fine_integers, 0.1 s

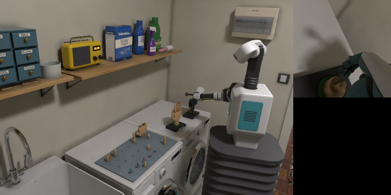R 296 -799 924, -1 -1 -100, 37 -93 1, 53, tips 15 13 124, 24 81 125, 6 81 125, -10 41 65, -21 40 59. Base. Camera 218 1227 1761, 22 -91 -35, -97 -25 3
29624,-79857,92444,30745,5865,-206,5309,1524,1283,12408,2381,8104,12539,624,8079,12531,-995,4071,6542,-2127,3969,5909,0,0,0

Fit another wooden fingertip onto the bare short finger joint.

29670,-79924,95784,30791,5879,-250,4697,1527,1888,12409,2380,7504,12540,625,7476,12533,-1001,4083,6460,-2094,3924,5920,6,25,0
